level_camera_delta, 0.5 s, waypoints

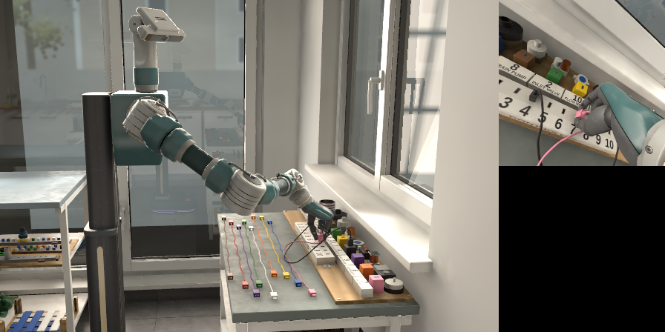R 240 572 1633, 2 100 8, 100 -2 1, 4, tips 14 34 124, 16 61 126, 7 45 63, -10 43 56, -22 42 51. Base. Camera 1434, 0 20 98, 100 -1 0

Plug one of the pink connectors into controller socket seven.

R498506498500498499496t503526490i504473488m500500501r500499501l500500500 B500500500
